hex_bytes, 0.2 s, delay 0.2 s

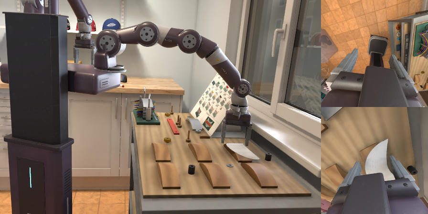R 331 403 1142, 0 100 0, 99 0 -16, 86. L -405 165 1621, 0 100 0, 95 0 -30, 94. Base. Camera 455, 1 24 97, 100 -6 0

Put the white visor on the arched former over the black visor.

8007FE805800800800838800800800800800800000800800800
